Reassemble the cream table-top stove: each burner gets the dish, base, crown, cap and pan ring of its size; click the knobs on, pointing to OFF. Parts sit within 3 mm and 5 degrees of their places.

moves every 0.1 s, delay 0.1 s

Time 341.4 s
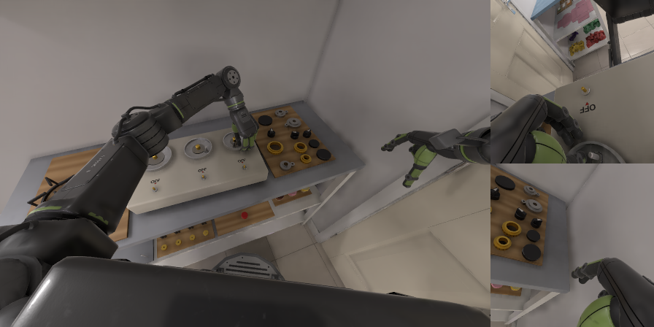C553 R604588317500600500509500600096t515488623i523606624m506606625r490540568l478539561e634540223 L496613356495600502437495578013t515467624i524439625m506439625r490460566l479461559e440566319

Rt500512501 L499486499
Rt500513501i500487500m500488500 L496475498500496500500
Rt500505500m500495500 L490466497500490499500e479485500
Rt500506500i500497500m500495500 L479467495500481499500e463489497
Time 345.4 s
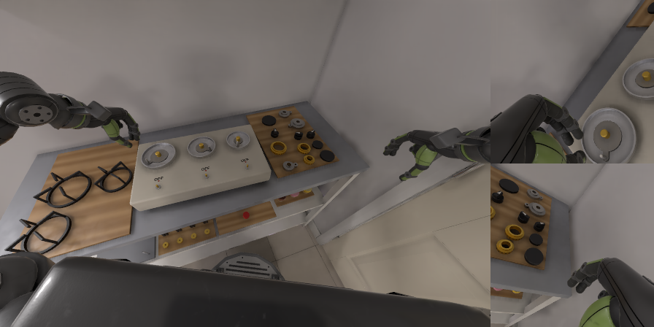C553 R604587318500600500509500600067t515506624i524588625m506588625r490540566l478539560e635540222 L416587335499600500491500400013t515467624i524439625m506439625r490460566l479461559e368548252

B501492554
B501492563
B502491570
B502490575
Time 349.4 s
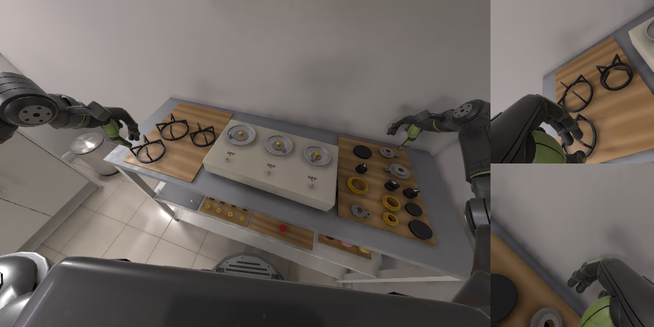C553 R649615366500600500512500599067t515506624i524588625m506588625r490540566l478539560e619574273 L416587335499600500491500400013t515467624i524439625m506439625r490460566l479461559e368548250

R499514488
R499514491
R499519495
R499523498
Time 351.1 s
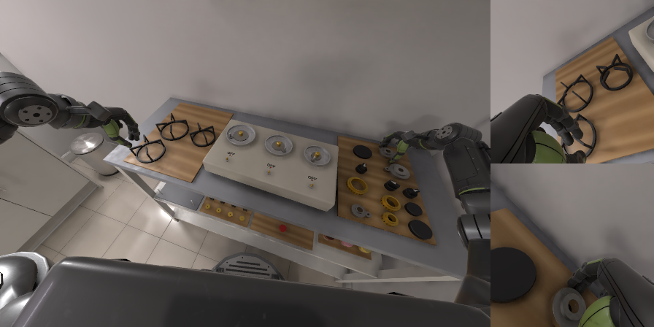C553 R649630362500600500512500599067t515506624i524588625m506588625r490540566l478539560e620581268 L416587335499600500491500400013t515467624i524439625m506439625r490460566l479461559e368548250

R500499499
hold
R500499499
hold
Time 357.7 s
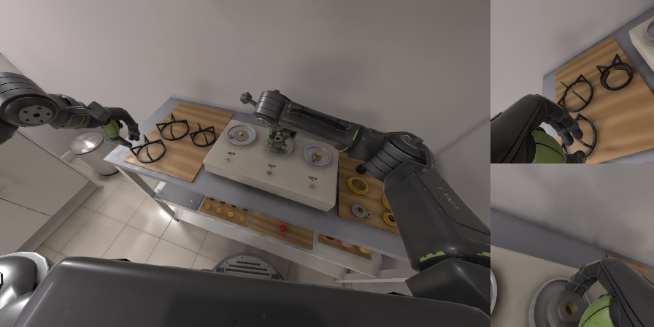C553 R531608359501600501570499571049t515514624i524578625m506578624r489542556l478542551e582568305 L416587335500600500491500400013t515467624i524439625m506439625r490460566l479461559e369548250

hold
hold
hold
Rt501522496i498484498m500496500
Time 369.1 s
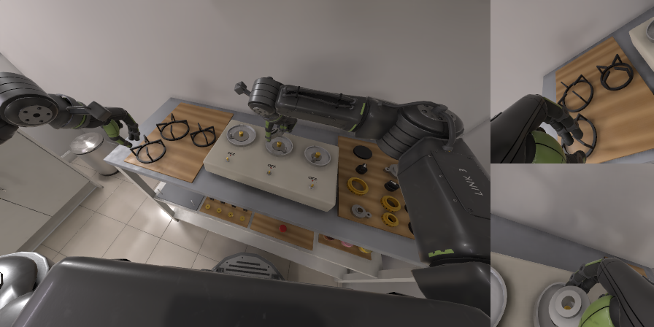C553 R527600359499600501570500571044t516517624i525581626m506571624r490543556l478542551e580551308 L416587335500600500491500400013t515467624i524439625m506439625r490460566l479461559e369548250

R479499482504500506500
R477501482504500507500
R478505482504500507500
R479508482503500506500t502514498i498487499
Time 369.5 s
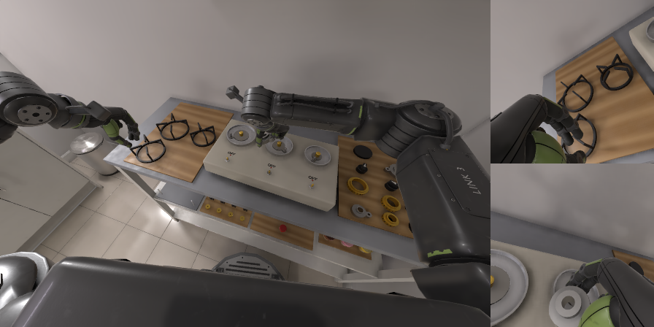C553 R518601352491599507570502571044t516517624i524581625m506571624r490543556l478542551e578552308 L416587335500600500491500400013t515467624i524439625m506439625r490460566l479461559e369548250

R480509483503500506500
R481507484503500506500
R487505488503500504500
R492504492502500503500
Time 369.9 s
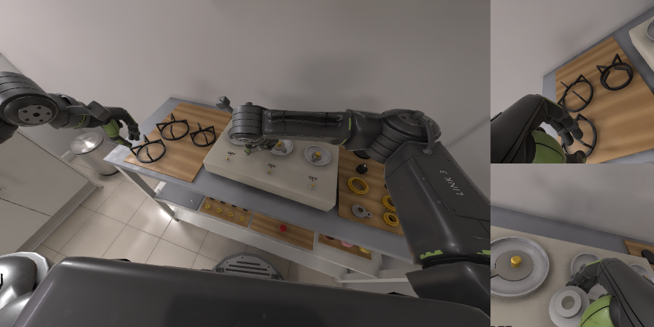C553 R508605345482598511570505571044t516517624i524581626m506571624r490543556l478542551e575557309 L416587335500600500491500400013t515467624i524439625m506439625r490460566l479461559e369548250

R497506496
R500509498
R501510499e498503500
R501509499e498502500
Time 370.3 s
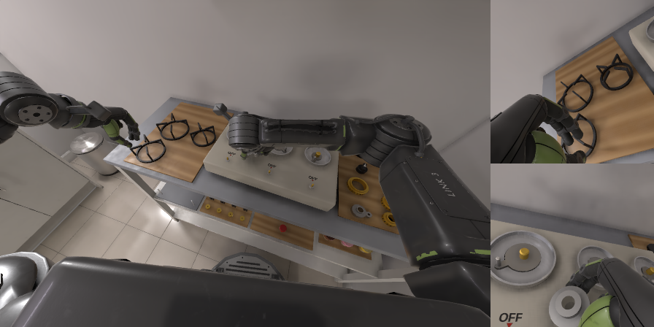C553 R506608344479597513570505571044t516517624i524581626m506571624r490543556l478542551e574559309 L416587335500600500491500400013t515467624i524439625m506439625r490460566l479461559e369548250

R500505499
R501503498
hold
hold
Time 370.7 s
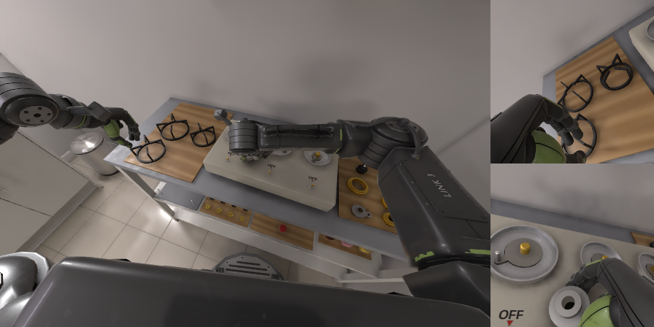C553 R506612344479597513570505571044t516517624i524581626m506571624r490543556l478542551e574560309 L416587335500600500491500400013t515467624i524439625m506439625r490460566l479461559e369548250

R501499499
hold
Rt501511499i499490499
Rt500504500i500497500
Rt500499500i500501500m500501500
Rt500497500i500503500m500504500
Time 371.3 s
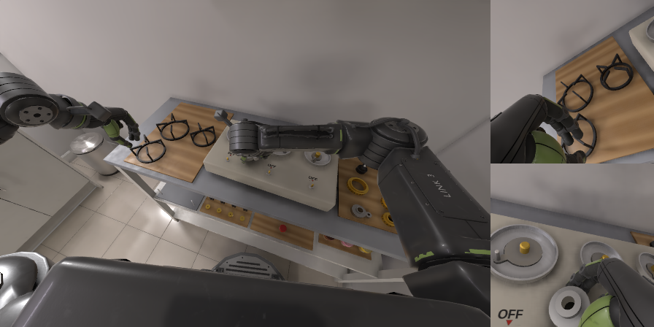C553 R506612344479597513570505571044t515516625i524581626m506571624r490543556l478542551e574561309 L416587335500600500491500400013t515467624i524439625m506439625r490460566l479461559e369548250

Rt501495500i500505500m500506500
Rt500489500i499511500m500517501r500498503l501498502
Ri499508500m500518501r500499503l500499503
Rt499494499i500501499m500513500r500498506l501498506
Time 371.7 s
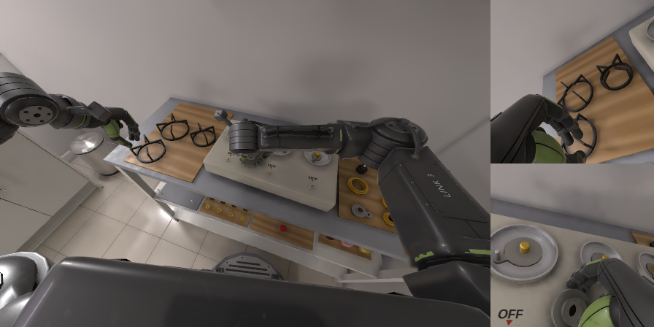C553 R506612344479597513570505571057t516511625i524587626m506579624r490543557l478541551e574561309 L416587335500600500491500400013t515467624i524439625m506439625r490460566l479461559e369548250

Rt500499499m500507500r500499503l500500504
Rt500501500r500500502l500500502
Ri500499500r500500502l500500502
Rm500501501
Rm500500501r500500502
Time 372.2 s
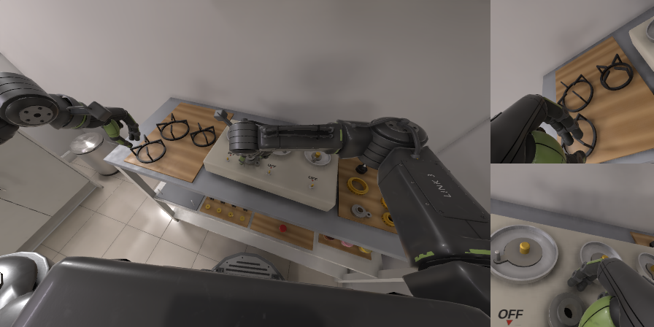C553 R506612344480597513570505571069t515506624i524588625m506591625r490541563l478540557e574560309 L416587335500600500491500400013t515467624i524439625m506439625r490460566l479461559e369548250

R501498499r500500502l501500501
R501491499m500499501l501500501
R501482500500498500500
R501478500500489499500m500498500r500499501l500499501
R501479499499479498500m500498499
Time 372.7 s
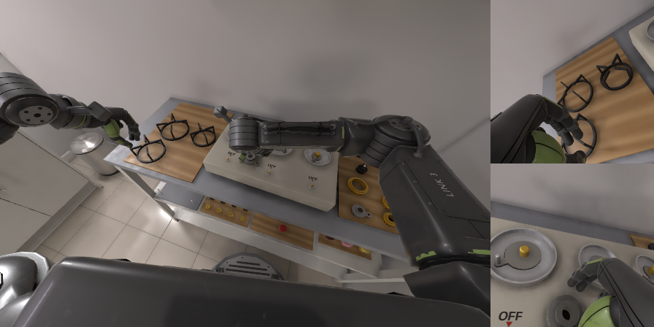C553 R506608344480597513569505572068t515506624i524588625m506590626r490541565l479540559e574559309 L416587335500600500491500400013t515467624i524439625m506439625r490460566l479461559e369548250

R501485499499469497500e524485494
R501491500500462497500m500499500e528487492 Le500501500
R501495500500459497500e528491490
R500496498500459496500e525495490
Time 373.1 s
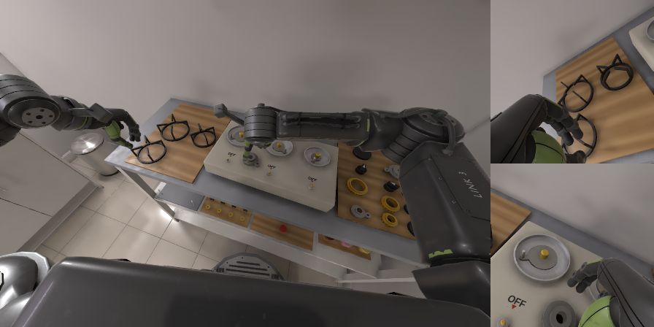C553 R506602344480598503533504594067t515506625i524588625m506588625r490540566l478539560e583553307 L416588335500600500491500400013t515467624i524439625m506439625r490460566l479461559e369548250

R499493498501459496500e523495490
R500495498502459497500e519496491
R500495499503459497500
R501495498503459498500
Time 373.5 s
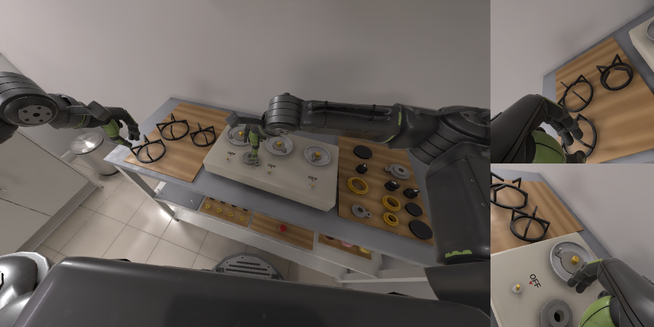C553 R506600343488599493473503596067t515506625i524588625m506588625r490540566l478539560e593550302 L416587335500600500491500400013t515467624i524439625m506439625r490460566l479461559e369548250

R501495497503459498500
R501495497504459498500
R500496497504459499500
R501496497504459499500
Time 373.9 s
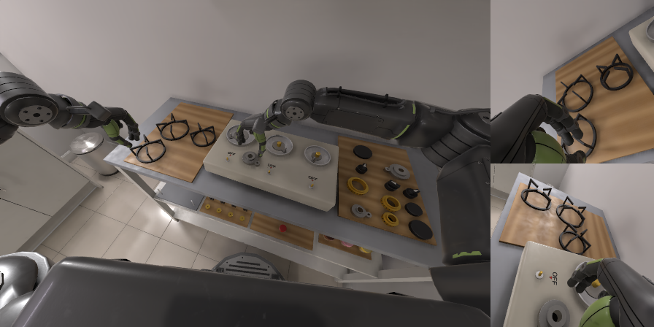C553 R506598342497600493423502563067t515506625i524588625m506588625r490540566l478539560e597550300 L416587335500600500491500400013t515467624i524439625m506439625r490460566l479461559e369548250

R501496496504460500500
R501496496504463501500
R501497497504473501500
R501497498503483500500
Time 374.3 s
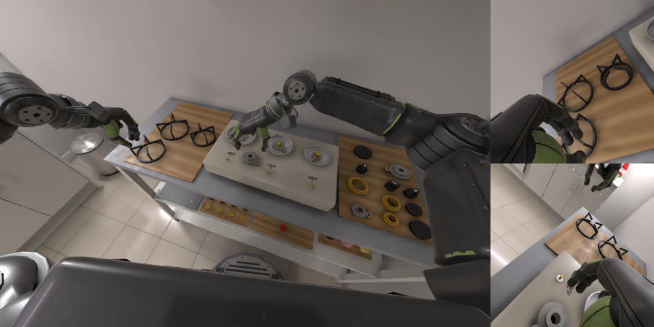C553 R506597342500600498401500510067t515506625i524588625m506588625r490540566l478539560e593555302 L416587335500600500491500400013t515467624i524439625m506439625r490460566l479461559e369548250

R501498498501491500500
hold
hold
hold
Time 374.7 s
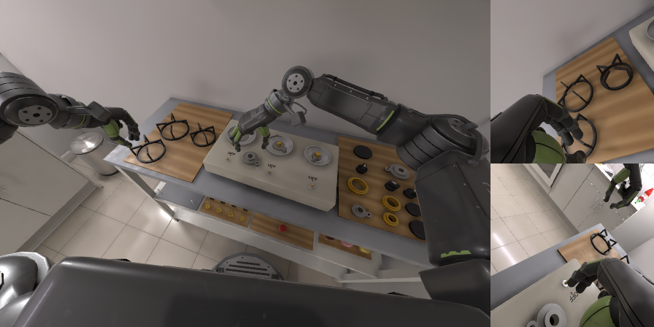C553 R506597341499600500400499494067t515506625i524588625m506588625r490540566l478539560e591556303 L416587335500600500491500400013t515467624i524439625m506439625r490460566l479461559e369548250

R502509502
R502519504e498508500
R502523504e498508500
R502522503
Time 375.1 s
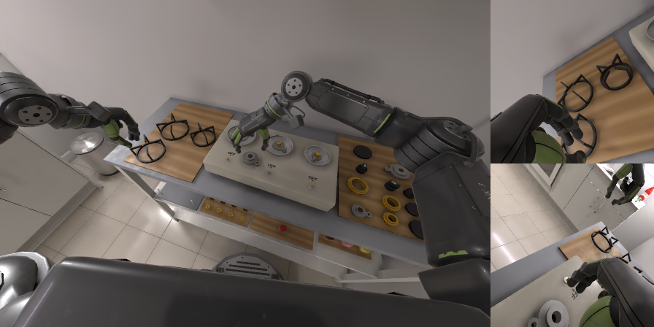C553 R506601343500600500400499494067t515506625i524588625m506588625r490540566l478539560e591558303 L416587335500600500491500400013t515467624i524439625m506439625r490460566l479461559e369548250

R501520501
R501517499
R501513499
R501510499t500505500i500493500m500494500
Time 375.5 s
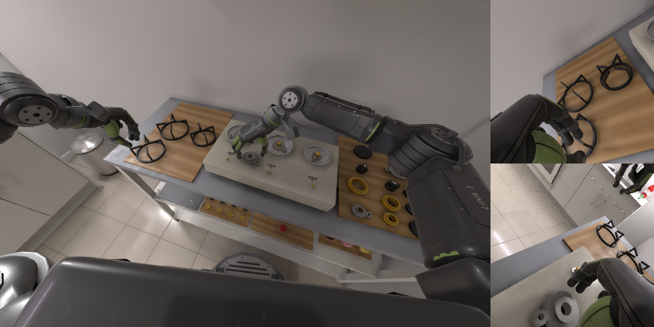C553 R506610343500600500400500494067t515506625i524588625m506588625r490540566l478539560e590562303 L416587335500600500491500400013t515467624i524439625m506439625r490460566l479461559e369548250

R500506499t500511500i500487500m500488500
R501502499t500511500m500488500
Rt500503500i500499500m500499500
Rt501513499i499496500m500497499r500500498l501501498
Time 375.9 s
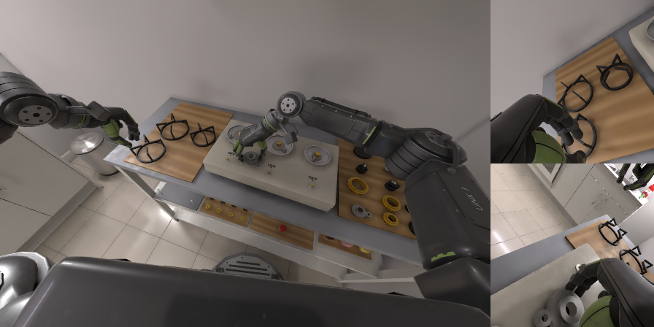C553 R506613344500600500400500494052t515512625i524578625m506578626r490540566l478539560e590564303 L416587335500600500491500400013t515467624i524439625m506439625r490460566l479461559e369548250

Rt501521497i499492499m500493498r500500497
Rt501523496i499489498m500491497l501501497
Rt501524496i499486498m500488497r500500497
Rr500500497l501500498
R500499498l500500498
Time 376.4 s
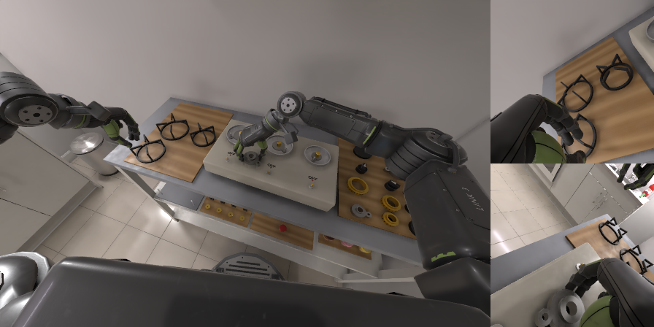C553 R506613344500600500400500494049t515514624i524578625m506578625r490540563l479540557e590564303 L416587335500600500491500400013t515467624i524439625m506439625r490460566l479461559e369548250

R500493498t501524495r500500497l500500498
R502483500
R509469503500503500500r500501497l500501498
R519461507500505500500
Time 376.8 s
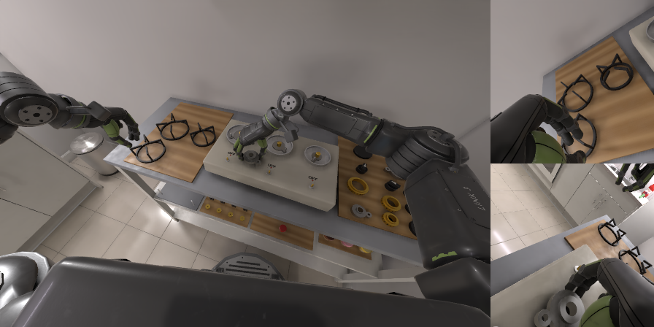C553 R507610344500600500400500494049t515514624i524578625m506578625r490540559l479540554e590563303 L416587335500600500491500400013t515467624i524439625m506439625r490460566l479461559e369548250

R534464515500506500500e517481493
R546475522500507500500t502524496r500501498l500501498e518487491
R549489524500507500500e517494490
R545500522500506500500e513498492
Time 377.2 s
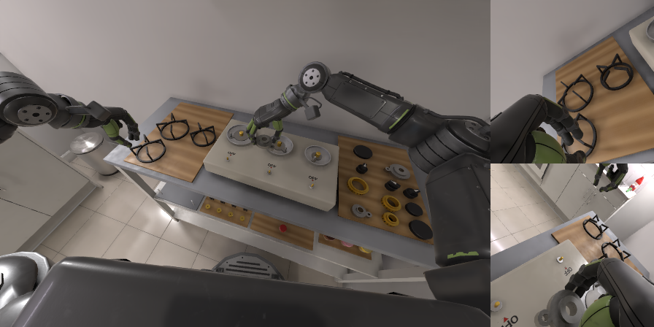C553 R520596350500600500400500503049t515514624i524578625m506578625r490541557l478541552e597556300 L416587335500600500491500400013t515467624i524439625m506439625r490460566l479461559e369548250

R531508514500504500500r500502499
R516509506500503500500
R506506501
hold
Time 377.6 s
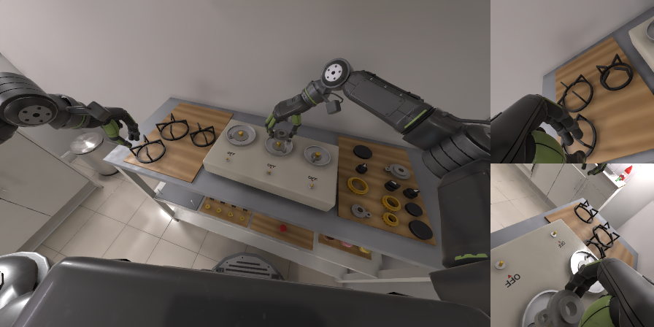C553 R533599357499600500401499510049t515514624i524578625m506578625r490543556l478542551e601557297 L416587335500600500491500400013t515467624i524439625m506439625r490460566l479461559e368548249

hold
hold
R500509503500501500500
R500518506499502500500
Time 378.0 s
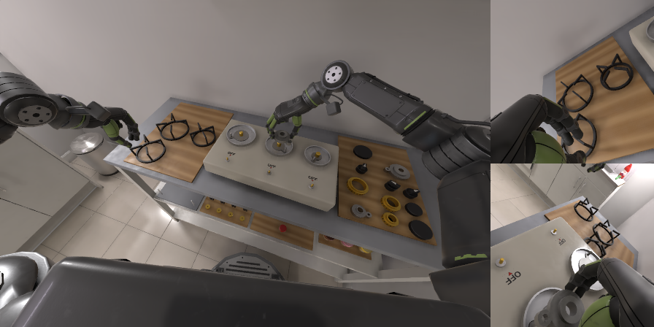C553 R533599357500600500401500511049t515514624i524578625m506578625r490543555l478542551e601557297 L416587335500600500491500400013t515467624i524439625m506439625r490460566l479461559e369548249

R500519505499502500500
R501514502
R501511499
R501510498
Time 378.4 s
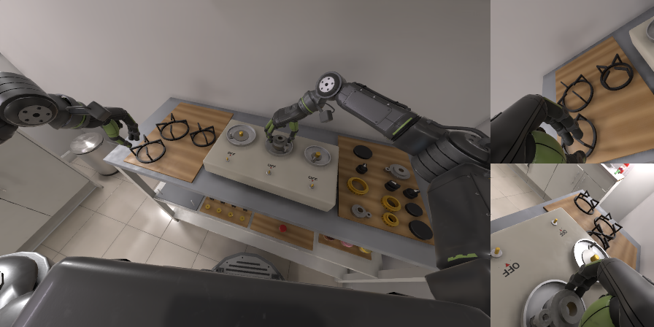C553 R533607359500600498401500513049t515514624i524578625m506578625r490543555l478542551e599561298 L416587335500600500491500400013t515467624i524439625m506439625r490460566l479461559e369548249

R501508498
R500506499
hold
R501500499
